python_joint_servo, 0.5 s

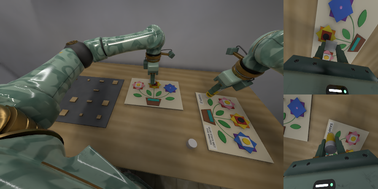R joints 102 24 -74 87 113 -109 46, 621 -81 111, 22 15 -96, 76 -65 7, 29. L joints 101 39 -79 91 124 -115 26, 589 207 66, 3 -4 -100, -89 -46 -1, 35. Torso joints 184. Base. Head 32 49. Camera 206 41 413, 56 35 -75, 52 -85 0
right.servo_j([1.777, 0.424, -1.296, 1.515, 1.980, -1.908, 0.799])
right.gripper.move(0.029)
left.servo_j([1.757, 0.688, -1.387, 1.581, 2.170, -2.015, 0.459])
left.gripper.move(0.035)
torso.move(0.184)
base.move(0.000, 0.000, 0.000)
head.move(0.551, 0.850)

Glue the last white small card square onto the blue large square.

right.gripper.move(0.019)
left.servo_j([1.750, 0.354, -1.412, 1.241, 2.105, -2.007, 0.401])
left.gripper.move(0.032)
base.move(0.000, 0.000, -0.001)
